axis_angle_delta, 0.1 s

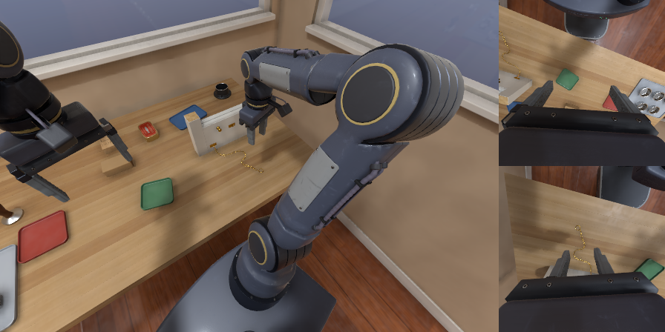R 304 -414 191, -1 0 -100, -6 100 0, 46. L 377 -26 335, 0 0 -100, 0 100 0, 110. Camera 20 -57 644, 39 -45 -80, -75 -66 0

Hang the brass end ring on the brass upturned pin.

right position: -0.8 -0.6 -5.3; rotation: -0.30 -0.25 0.92 1.1; gripper: 4.0
left position: 0.0 0.0 0.0; rotation: -0.51 -0.86 -0.08 0.1
